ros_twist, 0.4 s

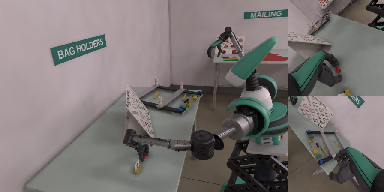R 475 -522 355, 0 1 -100, 83 56 1, 45, tips 15 17 124, 21 76 125, 4 76 125, -13 77 122, -28 79 109. L 531 475 15, 0 0 -100, -25 97 -1, 33, tips 15 -23 124, 24 -70 125, 6 -71 126, -10 -40 66, -21 -39 60. Base. Camera -30 1179 753, 55 -74 -39, -82 -57 -8

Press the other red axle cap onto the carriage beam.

right_twist: {linear: {x: 0.000, y: 0.000, z: 0.000}, angular: {x: 0.00, y: 0.00, z: 0.00}}
right_gripper: {position: 0.045}
right_thumb: {thumb_x: 0.000, thumb_y: 0.000, thumb_z: 0.000}
right_index: {index_x: 0.000, index_y: 0.000, index_z: 0.000}
right_middle: {middle_x: 0.000, middle_y: 0.000, middle_z: 0.000}
right_ring: {ring_x: 0.000, ring_y: 0.000, ring_z: 0.000}
right_little: {little_x: 0.000, little_y: 0.000, little_z: 0.000}
left_twist: {linear: {x: 0.000, y: 0.000, z: 0.000}, angular: {x: 0.00, y: 0.00, z: 0.00}}
left_gripper: {position: 0.019}
left_thumb: {thumb_x: 0.000, thumb_y: -0.014, thumb_z: 0.000}
left_index: {index_x: 0.000, index_y: 0.022, index_z: 0.000}
left_middle: {middle_x: 0.000, middle_y: 0.026, middle_z: -0.002}
left_ring: {ring_x: 0.000, ring_y: 0.000, ring_z: 0.000}
left_little: {little_x: 0.000, little_y: 0.000, little_z: 0.000}
cmd_vel: {linear: {x: 0.000, y: 0.000}, angular: {z: 0.000}}
